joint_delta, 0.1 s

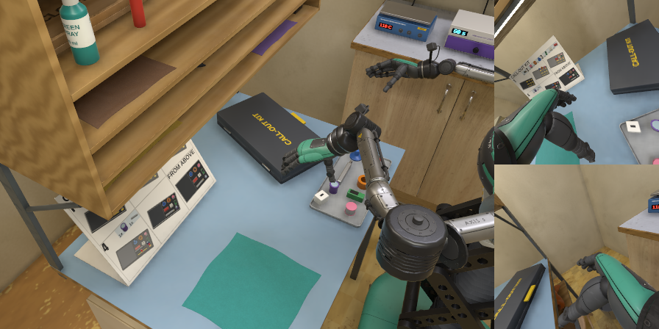R joints -42 41 38 113 77 -23 45, 417 -471 965, 66 57 -49, 65 -76 0, 96, tips 15 -12 123, 21 106 124, 4 106 125, -13 107 122, -28 104 102. L joints 98 46 -100 117 54 -73 79, 489 99 1020, 0 0 -100, -100 0 0, 96, tips 15 12 123, 21 -106 124, 4 -106 125, -13 -107 122, -28 -104 102. Torso joints 320. Base. Camera 329 887 1846, 28 -65 -71, -92 -39 0

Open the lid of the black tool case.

R502501499500495499505500t500500500i500500500m500500500r500500500l500500500 L499501500498501502498500 B522492561
